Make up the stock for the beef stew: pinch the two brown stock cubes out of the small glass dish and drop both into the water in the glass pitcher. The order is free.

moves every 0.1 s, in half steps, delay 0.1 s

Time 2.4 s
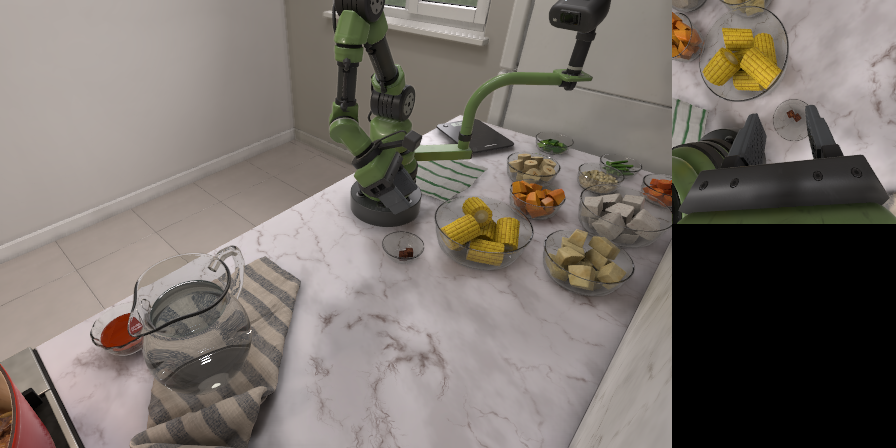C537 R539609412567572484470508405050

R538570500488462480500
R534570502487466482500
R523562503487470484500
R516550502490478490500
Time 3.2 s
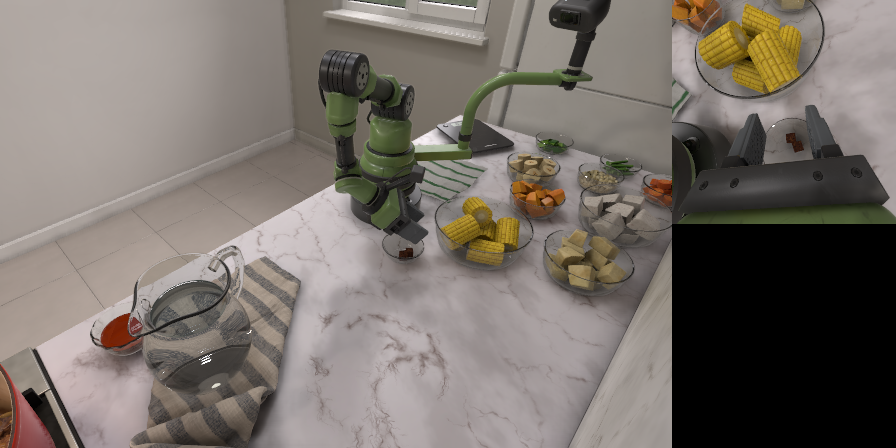C537 R546625412579562497496500400050

hold
R498508499500500500470
R497516500
R497534500500498500500
R497544500
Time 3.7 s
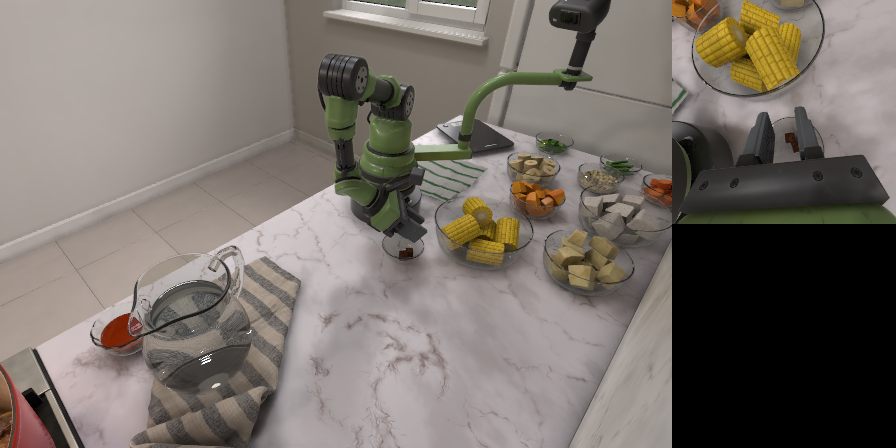C537 R546626412579561497496500400020

R497548500
R497544500
R499536502
R500528500
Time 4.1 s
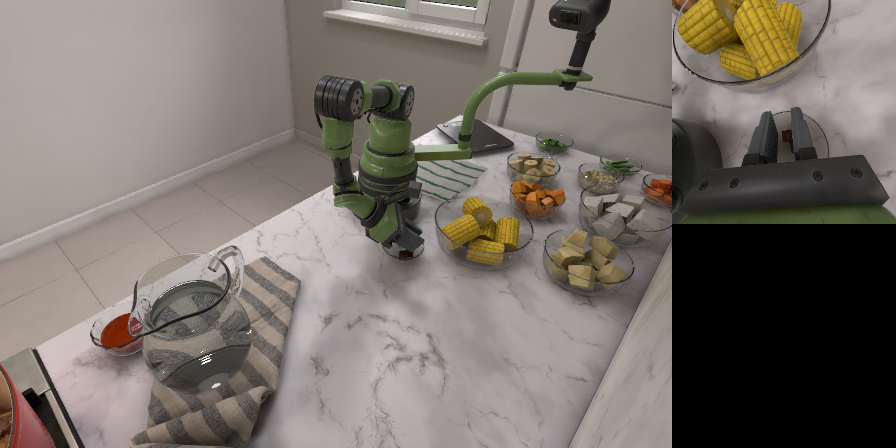C537 R545634412579561498497500400020

R500518500
hold
hold
R500500500502500501494
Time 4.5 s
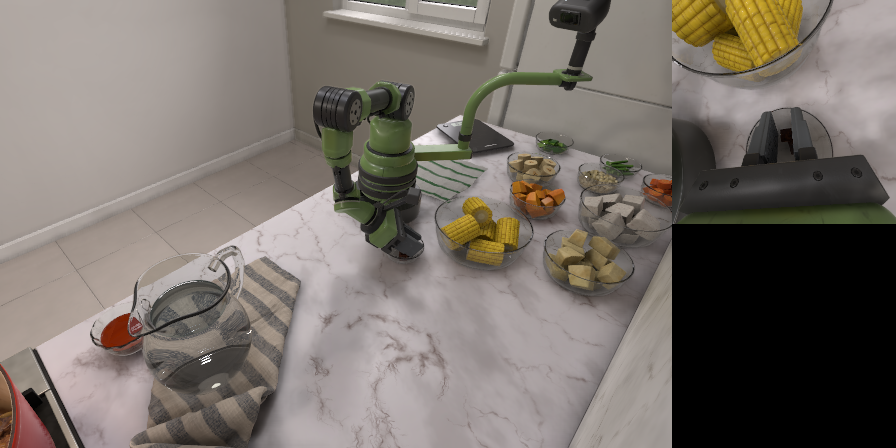C537 R545637412579562498497500400020

hold
R500498500
R500484500501500498500
R498466499500500497500
